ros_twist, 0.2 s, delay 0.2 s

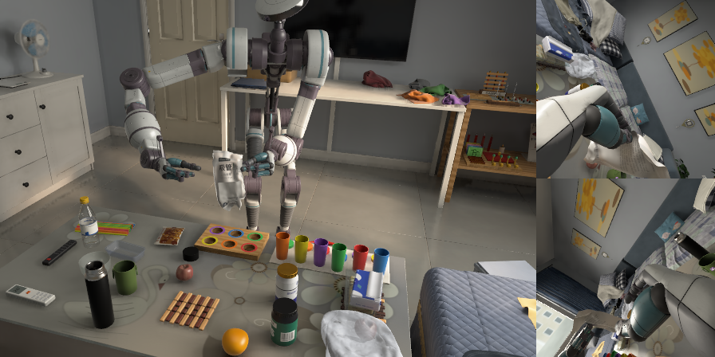R 688 -351 340, 26 97 0, 97 -26 0, 24, tips 21 27 153, 22 89 155, 9 54 93. L 733 -157 371, 50 -87 1, -85 -49 20, 0, tips 21 -49 154, 25 -66 156, 9 -56 79. Camera 2145 -167 967, -91 7 -41, 6 100 3

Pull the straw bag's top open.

right_twist: {linear: {x: 0.000, y: 0.000, z: 0.000}, angular: {x: 0.00, y: 0.00, z: 0.00}}
right_gripper: {position: 0.024}
right_thumb: {thumb_x: 0.000, thumb_y: 0.000, thumb_z: 0.000}
right_index: {index_x: 0.000, index_y: 0.000, index_z: 0.000}
right_middle: {middle_x: 0.000, middle_y: 0.000, middle_z: 0.000}
left_twist: {linear: {x: 0.000, y: 0.000, z: 0.000}, angular: {x: 0.00, y: 0.00, z: 0.00}}
left_gripper: {position: 0.000}
left_thumb: {thumb_x: 0.000, thumb_y: 0.000, thumb_z: 0.000}
left_index: {index_x: 0.000, index_y: 0.000, index_z: 0.000}
left_middle: {middle_x: 0.000, middle_y: 0.000, middle_z: 0.000}
